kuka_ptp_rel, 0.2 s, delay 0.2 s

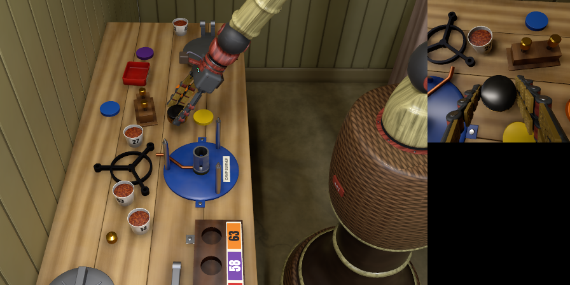R joints 35 3 58 87 86 15 71, 581 -291 71, 55 -6 -83, -12 -99 -1, 57. Torso joints 267. Camera 749 710 1030, -18 -66 -73, -97 26 0

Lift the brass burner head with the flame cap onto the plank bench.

PTP_REL {A1 0.03, A2 0.22, A3 1.31, A4 -1.27, A5 0.94, A6 0.02, A7 -1.00}
GRIP(47.4)
